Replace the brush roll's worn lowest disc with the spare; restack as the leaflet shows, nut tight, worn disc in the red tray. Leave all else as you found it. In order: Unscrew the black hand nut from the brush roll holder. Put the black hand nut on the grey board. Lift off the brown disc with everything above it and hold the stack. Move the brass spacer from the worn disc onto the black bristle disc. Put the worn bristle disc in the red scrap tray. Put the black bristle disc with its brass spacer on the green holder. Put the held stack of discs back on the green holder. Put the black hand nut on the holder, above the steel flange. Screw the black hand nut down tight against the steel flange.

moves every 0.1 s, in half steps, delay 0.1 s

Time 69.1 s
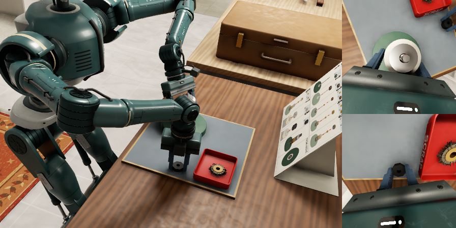C535 R521691452500600500599500487032e458618414 L527680504531587461422500438074e522609596

R499434502500480500500 L467456546
R501416502500474500500e490460501 L461444563
R502406506500468500500e491452505 L472446578500500500505
R502402514500464500500 L495456593
R504408530500462500500 L513466600502500501504
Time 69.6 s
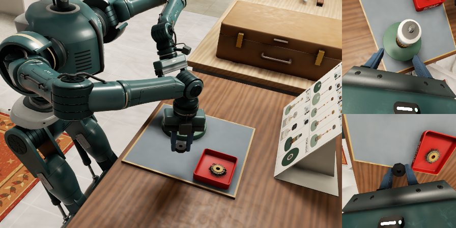C535 R521673452501600500600499508032e456609414 L519668518531586461422500438079e515604612

R506418550500460500500 L524472603
R508436568500462500500 L528476602501500502505
R511454584500468500500 L530478600
R511474592498472501500 L526480588
R512490596500474500500 L521484569
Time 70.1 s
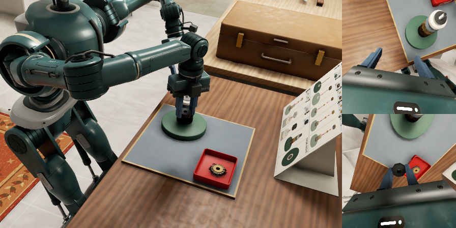C535 R523652471501600500590499544032e461601422 L526659548531586460422499438088e495614641

R511498599500474500500e542490561 L514490544
R511500599500476500500 L507496517
R512500594500478500500 L501498504502500499503
R511502586502480499500
R508508568502484499500
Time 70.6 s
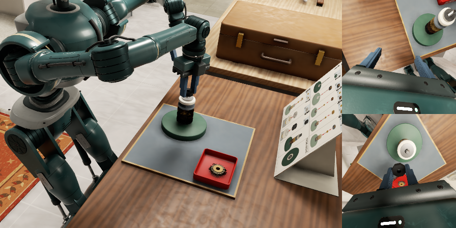C535 R526651497500600499577500564032e473599440 L529657556531587461422500438091e486619648

R503520543499490498500
R501522520
R500512506500498500500
hold
R502500499
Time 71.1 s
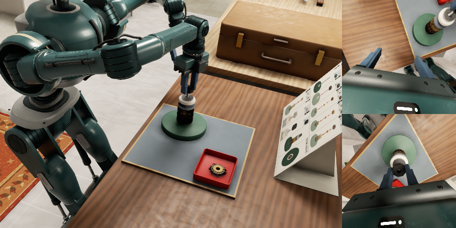C535 R526655506501600500572500569032e477601448 L529657556531587461422500438091e486619648

hold
R500500500
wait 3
R500502500502500499500
R499504502502500501500
R499510502
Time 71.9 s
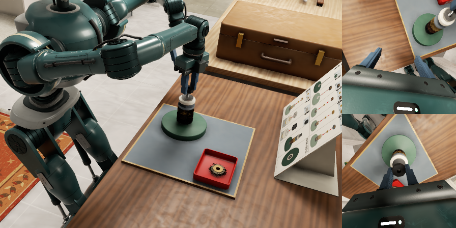C535 R526655506501600500572499569032e477601447 L529657556531587461422500438091e486619648

R500516500
R500518500
R500522500500508500500
R500522500501546502500 L502502499
R499524498501586504500e499492504
